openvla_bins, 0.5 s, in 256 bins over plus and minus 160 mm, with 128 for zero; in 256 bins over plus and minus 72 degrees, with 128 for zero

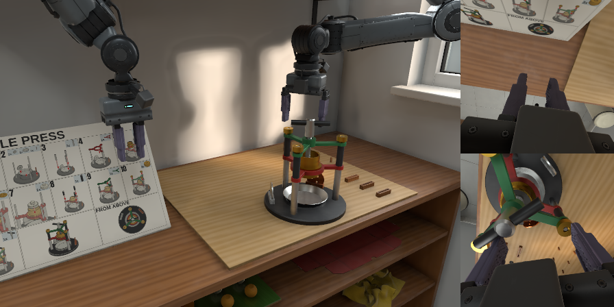R 201 -94 964, 0 93 36, -85 -19 49, 94. L -215 -1 759, 1 94 35, 86 -19 48, 30. Base. Camera 505, -1 -93 -36

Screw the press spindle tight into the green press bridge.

96 147 88 128 116 123 254 128 128 128 128 128 128 82 128 128 128
